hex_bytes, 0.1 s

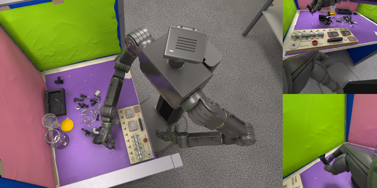R -116 1294 182, 47 65 -60, -71 -12 -69, 1, tips 13 30 105, 13 49 106, 5 37 55, -8 35 49, -18 34 45. L 191 1344 303, 8 73 68, 88 -38 30, 81, tips 13 10 103, 18 -89 104, 3 -90 105, -11 -90 102, -24 -88 86. Base. Camera 1385, 4 93 36, 100 -4 0

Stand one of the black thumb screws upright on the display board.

8507A68C38B68CC7EAFFB800800800800800800800800800800800800800800800800800800800800800000800800800800800800800800800800800800800800800800800800
